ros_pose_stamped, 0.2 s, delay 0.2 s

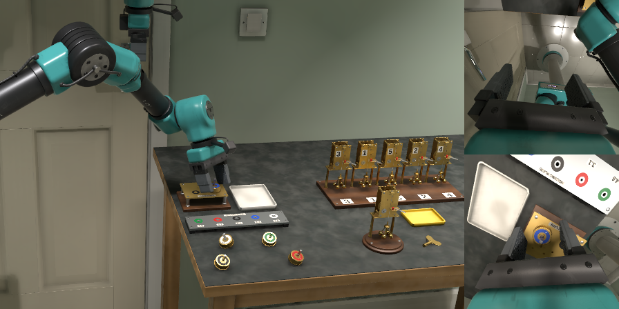R 723 97 59, 28 -27 -92, -70 -72 0, 59. L 525 284 351, 0 0 -100, 0 -100 0, 94. Camera 510 -1675 936, 13 90 -41, 99 -11 6
right_pose: {position: {x: 0.7227, y: 0.0967, z: 0.0587}, orientation: {x: 0.908, y: -0.370, z: 0.183, w: 0.075}}
right_gripper: {position: 0.0593}
left_pose: {position: {x: 0.5250, y: 0.2839, z: 0.3511}, orientation: {x: 1.000, y: 0.000, z: 0.000, w: 0.000}}
left_gripper: {position: 0.0940}

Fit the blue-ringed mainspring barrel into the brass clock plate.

right_pose: {position: {x: 0.7176, y: 0.0946, z: 0.1136}, orientation: {x: 0.908, y: -0.369, z: 0.183, w: 0.076}}
right_gripper: {position: 0.0938}
